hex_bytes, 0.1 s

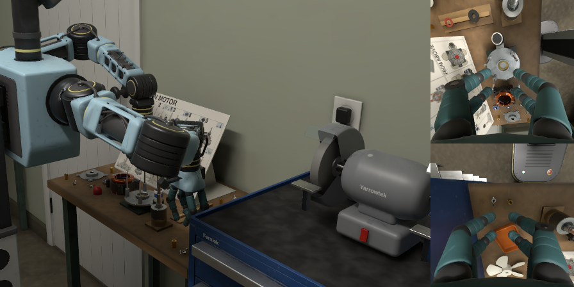R -51 615 1228, 0 100 1, -69 -1 72, 19, tips 19 -18 131, 19 18 131, -19 18 131, -19 -18 131. L -191 555 1466, 2 100 0, -84 1 -54, 35, tips 19 26 131, 19 -25 131, -19 -26 131, -19 26 131. Base. Camera 705, 1 32 95, 100 -3 0

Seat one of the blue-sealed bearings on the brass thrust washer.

800800800800800800D3E8008008008008008008008008008008008006CC8198028007FE7BFAEC800800800800800800800800800800800800800800800
